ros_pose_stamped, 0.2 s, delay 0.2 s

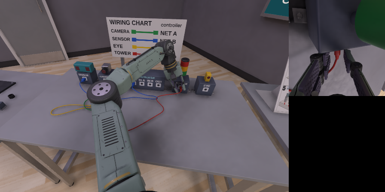R 843 -149 57, -3 -45 -89, -3 -89 45, 27. Base. Camera 240 7 505, 76 6 -65, 8 -100 0
pose: {position: {x: 0.8426, y: -0.1487, z: 0.0573}, orientation: {x: 0.972, y: -0.016, z: -0.010, w: 0.233}}
gripper: {position: 0.0270}
base: {forward: 0.0000, left: 0.0000, turn_left: 0.000}

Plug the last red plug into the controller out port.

pose: {position: {x: 0.8187, y: -0.1283, z: 0.0900}, orientation: {x: 0.983, y: 0.068, z: 0.045, w: 0.165}}
base: {forward: 0.0002, left: -0.0001, turn_left: 0.000}
